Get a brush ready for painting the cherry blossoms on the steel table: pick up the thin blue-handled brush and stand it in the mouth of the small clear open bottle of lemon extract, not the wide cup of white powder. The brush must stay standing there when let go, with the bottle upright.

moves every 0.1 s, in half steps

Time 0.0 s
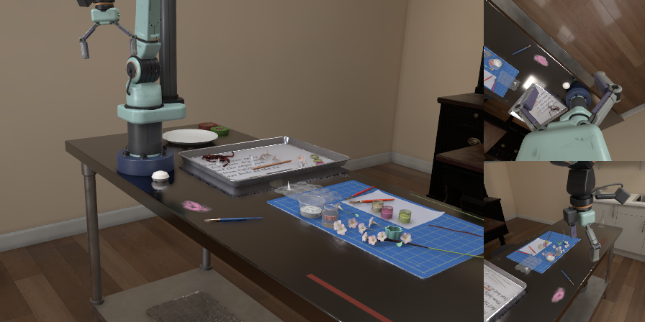C517 R429529540509599492400508495092e441475603

hold
R514508498501504502500
R533518495502510504500
R563534490501520506500
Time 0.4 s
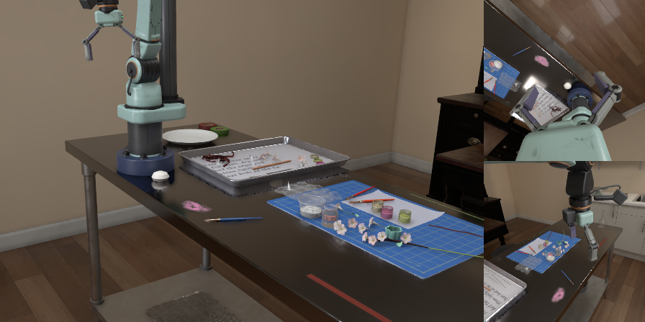C517 R432531539507599492400507498092e442476603

R588550486500530511500
R608564482500540515500
R617574482499546518490
R620580481497550519500
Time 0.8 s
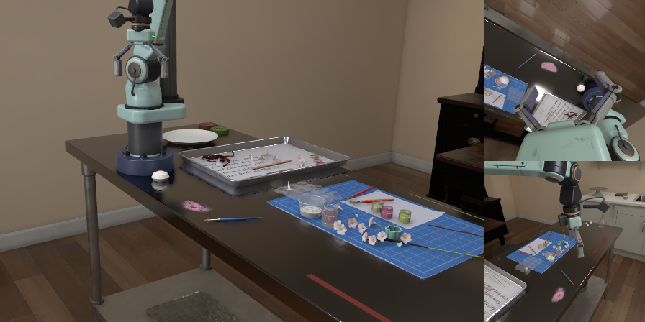C517 R448541537498600491402499519092e454478604

R621586482495554519478
R619590483494558520500
R617592484492560521481
R615596483487560521500
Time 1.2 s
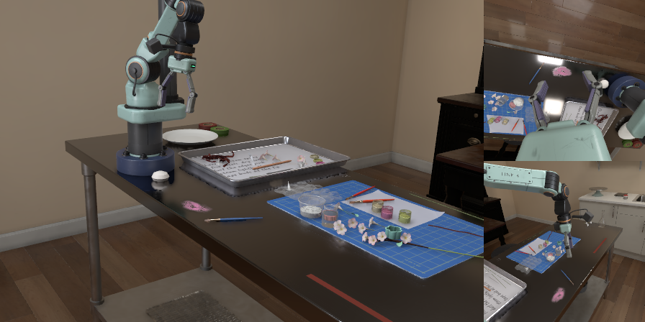C517 R467555534483598491414489549057e467485601

R613598484485562522480
R608602484483562521500
R607604484481564521484
R603608486477564523500
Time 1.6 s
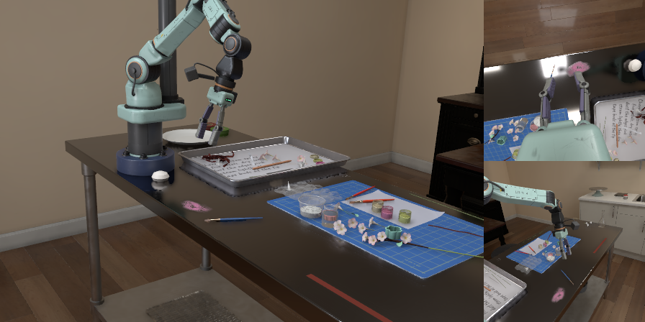C517 R485571531468594491437486576032e479497595

R600612485475564522495
R592616486473562523500
R583620486470560522500
R567618488473552518500
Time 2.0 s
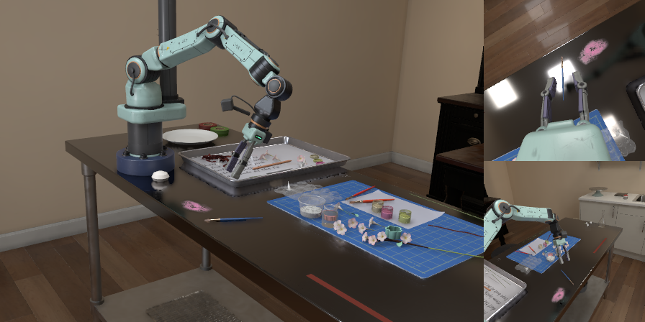C517 R500589529452587490468493594030e487517586

R550610489476542515500
R529592492484528509500
R510572493
R501548497
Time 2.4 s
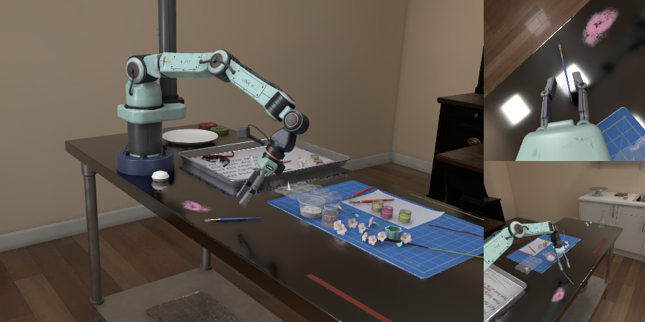C517 R504604527446584491483500599030e490537580

R499526498
hold
hold
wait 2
R500502500
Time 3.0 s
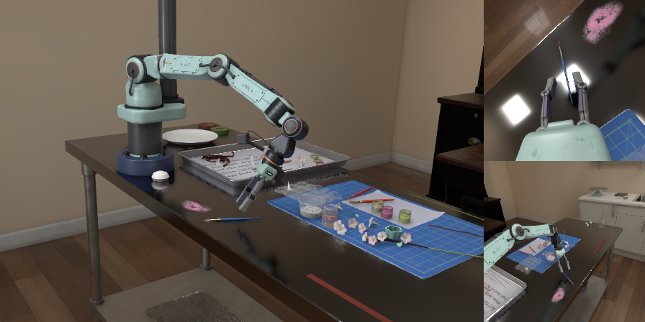C517 R504606527446584491483500599030e489539579

R500506500
R502510499
R502512499
R502512499
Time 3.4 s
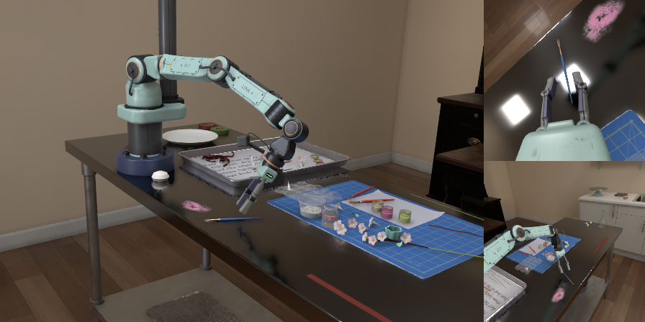C517 R504608527446584491483500599030e489540579

R500512500
R500512500
R502512499
R502512499
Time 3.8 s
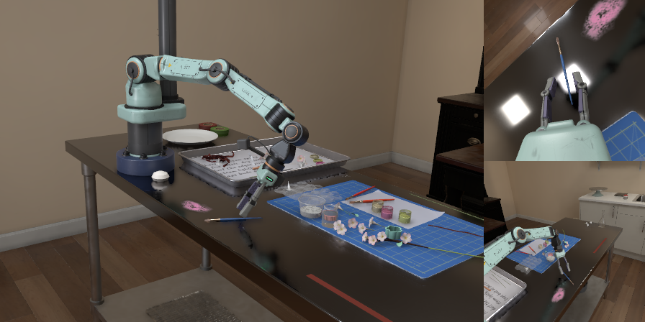C517 R504610527446584491483500599030e489542579

R502512499
R500514500
R500516500
R500516500
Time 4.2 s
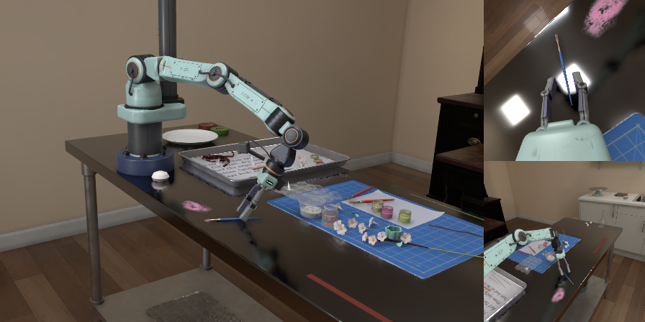C517 R505612527446584491483500599030e489544578

R500516500
R500516500
R500516500
R500500500
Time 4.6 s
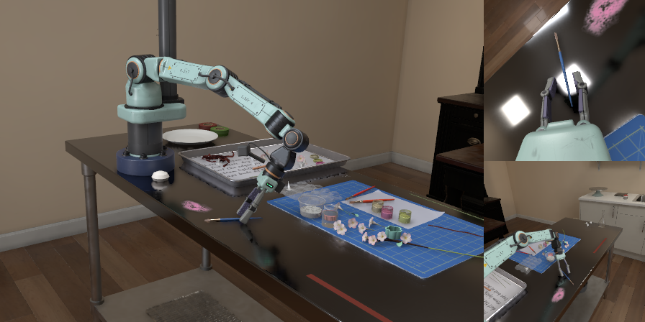C517 R505613527446584491483500599030e489546578

hold
hold
hold
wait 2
R500500500500500500470
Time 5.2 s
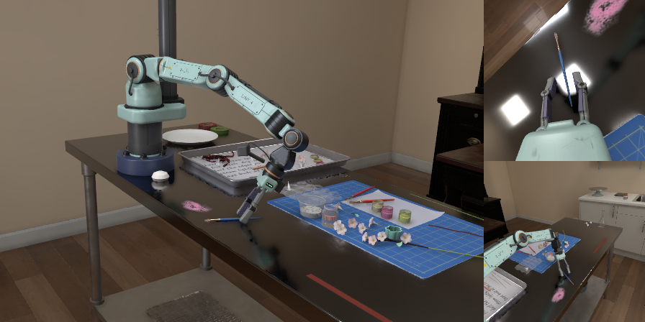C517 R505613527446584491483500599030e489546578

hold
hold
hold
hold
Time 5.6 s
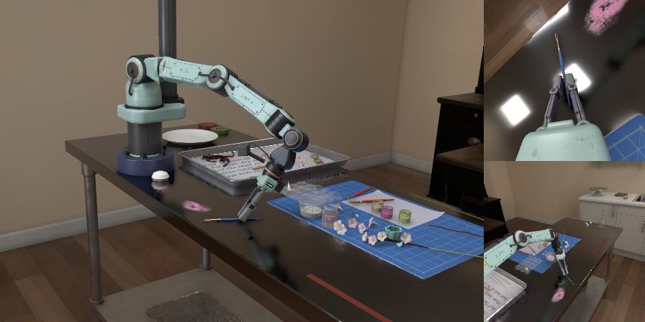C517 R505613527446584491483500599005e489546578

hold
R500496500
R504476498497500497500
R512450497492504491500
R531422495481512476500
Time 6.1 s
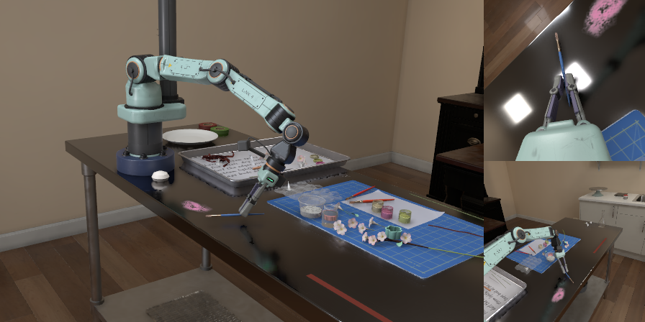C517 R506609527448585489484503599005e489542579

R547404493472520460500
R563400490464526446500
R574406490463530440500
R582414488465532434500
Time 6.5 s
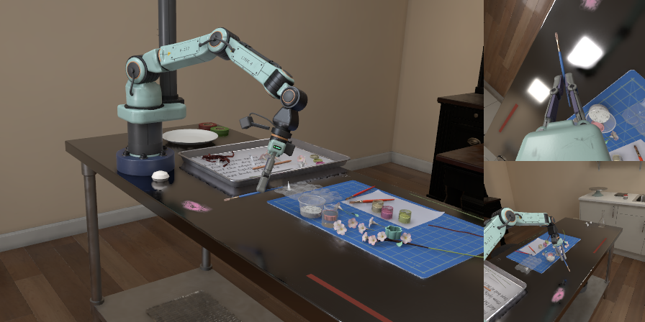C517 R516593525472593478502523597005e489524584

R586422487468534431500
R588430486473534429500
R589438485477534427500
R592444486483532427500
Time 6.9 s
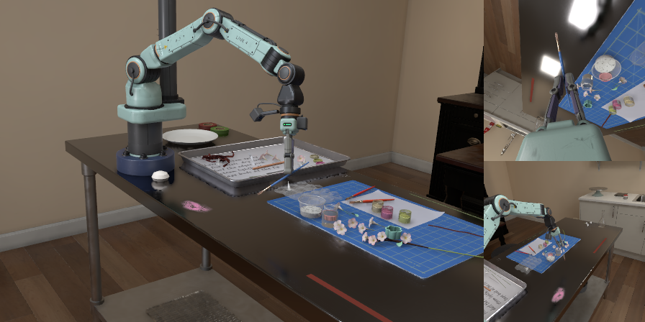C517 R530582523504594466531531590005e485512586

R594452485487532425500
R592462486492530425500
R589472485494528426500
R580482489498524431500
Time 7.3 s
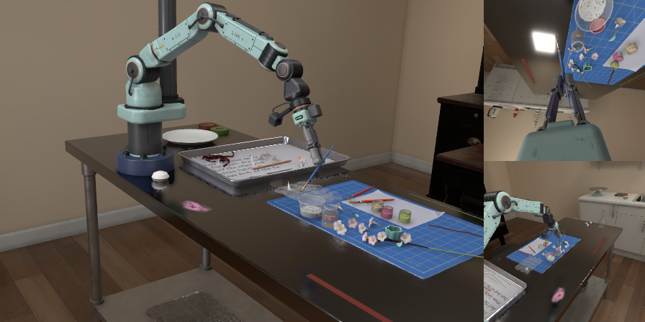C517 R544577521535584459556517581005e482508585

R570494489501520441500
R553506492502514455500
R537514495503508471500
R521512498502504484500
